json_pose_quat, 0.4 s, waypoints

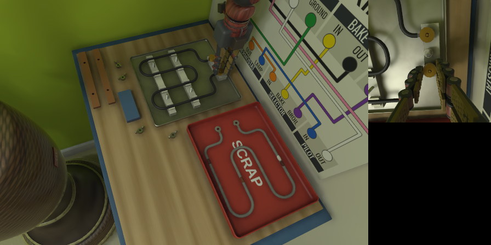R 775 121 63, 0 -1 -100, 100 6 0, 23. Camera 473 -305 651, 19 41 -89, 95 -30 7
{"arm": {"position": [0.775, 0.121, 0.063], "rotation": [0.002, 0.687, 0.727, -0.002], "gripper": 0.023}}

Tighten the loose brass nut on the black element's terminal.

{"arm": {"rotation": [0.002, 0.929, 0.370, 0.001], "gripper": 0.012}}
